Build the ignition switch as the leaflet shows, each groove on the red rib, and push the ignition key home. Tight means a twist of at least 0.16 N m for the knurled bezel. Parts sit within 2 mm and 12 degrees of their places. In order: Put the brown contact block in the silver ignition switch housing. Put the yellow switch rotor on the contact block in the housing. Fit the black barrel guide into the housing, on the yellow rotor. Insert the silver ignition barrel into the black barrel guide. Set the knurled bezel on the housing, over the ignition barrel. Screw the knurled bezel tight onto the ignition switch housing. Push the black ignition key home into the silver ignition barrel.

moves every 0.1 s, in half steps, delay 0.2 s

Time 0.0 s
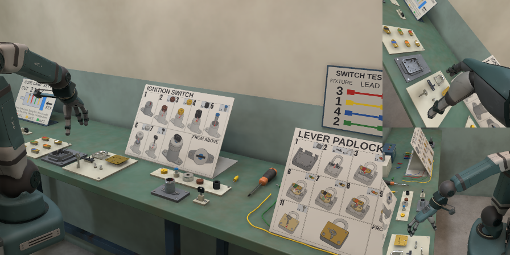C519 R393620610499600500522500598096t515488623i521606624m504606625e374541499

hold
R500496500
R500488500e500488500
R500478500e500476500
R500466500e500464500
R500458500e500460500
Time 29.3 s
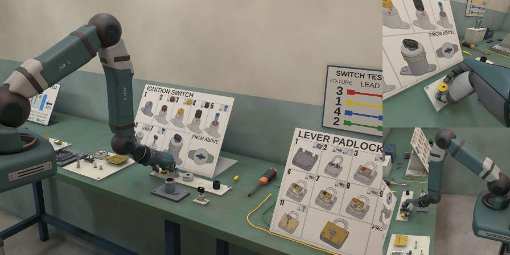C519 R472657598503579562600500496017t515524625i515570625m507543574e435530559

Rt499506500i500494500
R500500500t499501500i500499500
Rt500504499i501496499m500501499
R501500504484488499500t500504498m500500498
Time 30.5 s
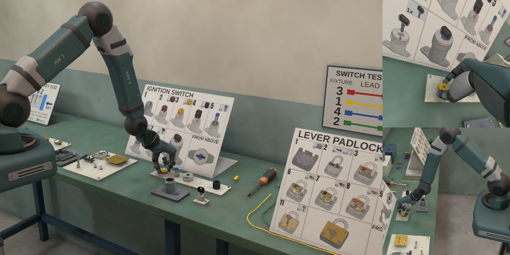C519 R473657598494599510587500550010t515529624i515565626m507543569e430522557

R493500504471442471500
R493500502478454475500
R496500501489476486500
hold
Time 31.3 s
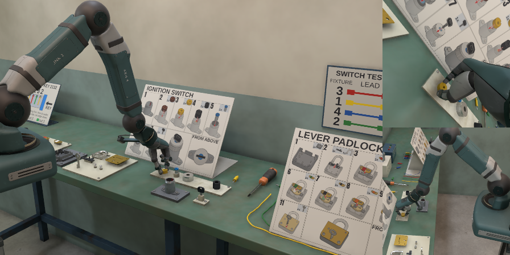C519 R472656599518598488555500584010t515529624i515565626m507543569e428521559

R500500500t500497500i500504500
Rt500495500i500505500
Rt500494500i500506500m500500502
Rt500497500
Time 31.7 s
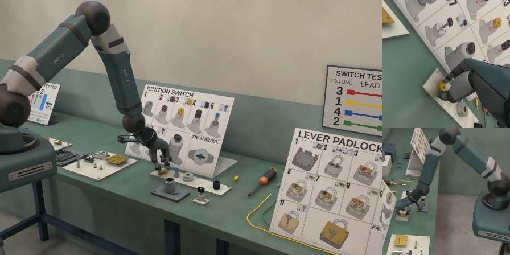C519 R472657599518598488555500584013t515527625i515567626m507543569e428521559

Ri500501499
Rm499500502
Rm499500502
R500500500501502502500m500500502
R502500499507516511500m500500502
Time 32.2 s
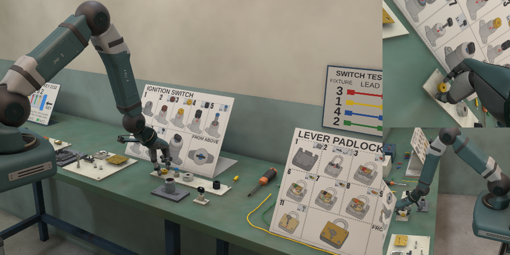C519 R472656599518598488555500584019t515523625i515571625m506543572e428521559

R505498497516532517500
R505498497521540521500
R505500497519540520500
R503500497512526514500
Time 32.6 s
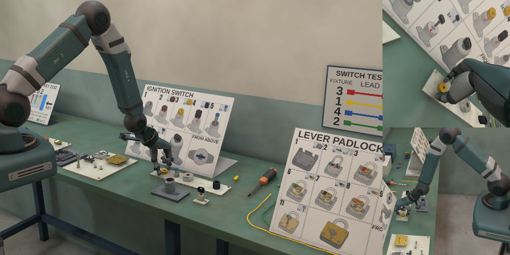C519 R472656599506600495569499572019t515523625i515571625m506543574e428521558

hold
hold
hold
R502500499499498498500
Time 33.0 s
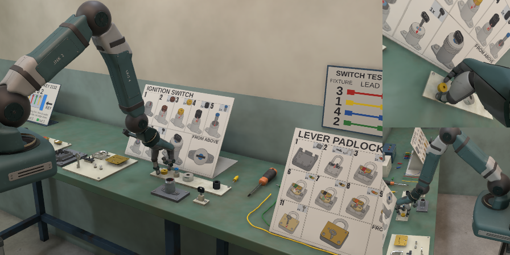C519 R472656598500600500577500563019t515523625i515571625m506543574e429521558

R503500497497496497500
hold
hold
hold
Rt500506500i500496500
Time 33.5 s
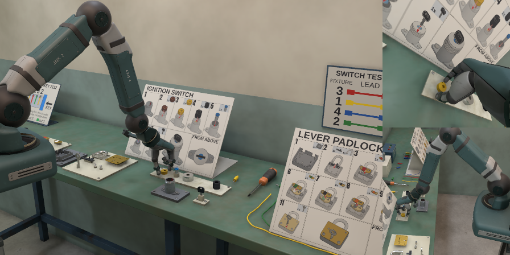C519 R473656598501600499576500565019t515523625i515571625m506543574e429521558

hold
Rt500506500i500496500
Rt500505500i500496500
Rt500505500i500496500
Rt500501499i500499500
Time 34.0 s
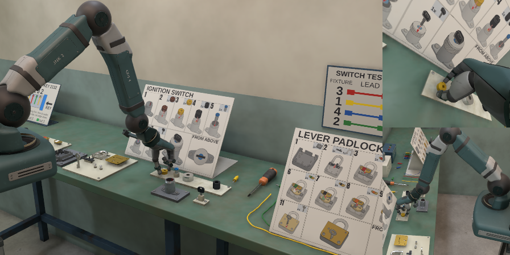C519 R473656598501600499576500565011t515529625i515568625m506543574e429521558

Rt500505498i500496499m500501499
Rt501507498i501493498m500500497
R501492498
R500476494m500500497
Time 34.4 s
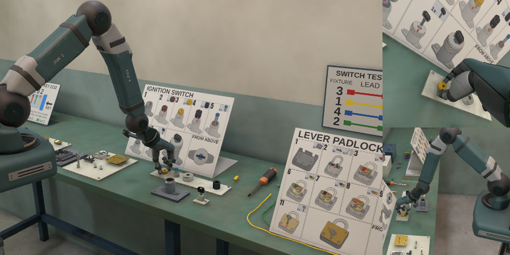C519 R473656598501600499576500565010t515530624i515567625m506543573e429521558

R502458478502504499500m500500497
R507442454503510497500m500500497
R513438420506520493500
R519446389509528492500m500500497
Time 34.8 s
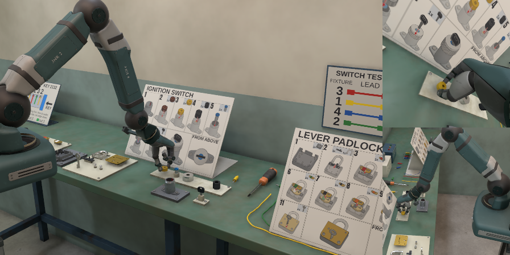C519 R473652596502600499577499564009t515531624i515566625m506543570e427518555

R520464379509532490500
R521482389509530492500
R517496409506524493500m500501498
R514506431504518495500
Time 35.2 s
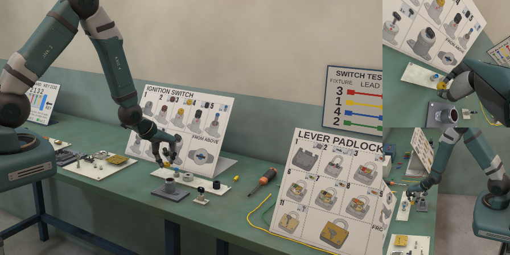C519 R476641577507600504586492550009t515531624i515566625m506543566e424508543

R510512451501512496500
R507516469501508496500
R503514482
R500508492500502500500
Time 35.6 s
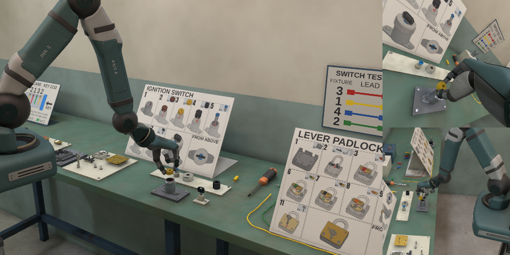C519 R479642562512599507592486536009t515531624i515566625m506544564e428509536

R501502496
hold
hold
hold
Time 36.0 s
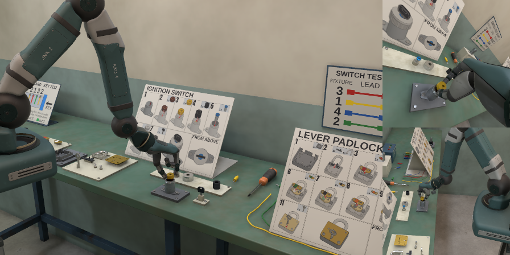C519 R480643561513599507593486535009t515531624i515566625m506544564e429510536

R501504498500502500500
R499508496502502499500
R499508498
R499506498
R496502499
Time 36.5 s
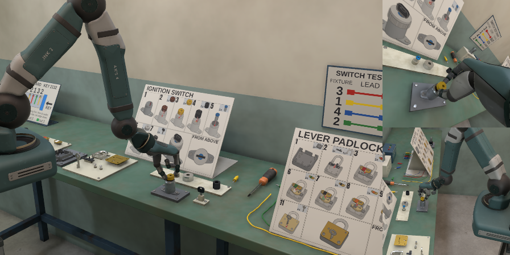C519 R479645560513599507593485534009t515531624i515566625m506544564e430511536

R494502498499500502500
R496502499499500504500
R500502500498500508500
R502502501497500511500
